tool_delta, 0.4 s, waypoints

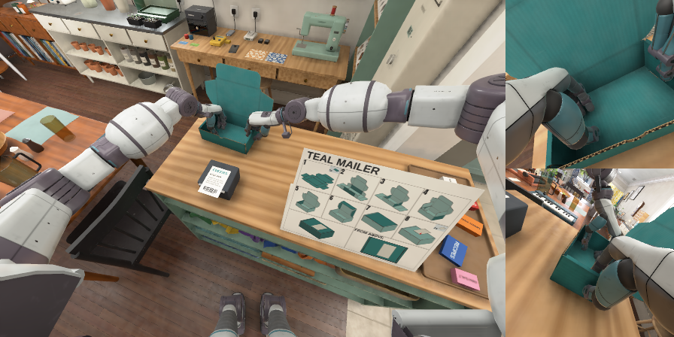R 4 607 587, -22 97 11, -88 -25 40, 0, tips 23 51 150, 27 73 154, 9 57 78. L -163 627 653, 12 99 -5, -39 0 -92, 32, tips 22 -32 152, 30 -84 154, 6 -84 152. Base. Head 0 56. Camera 649, 0 83 56, 100 0 0

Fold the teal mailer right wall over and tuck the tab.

R498495523502501500500t502523489i503469486m500499500 L495501527500501500483t500494500i500504500m500501502 B500500500 E500500
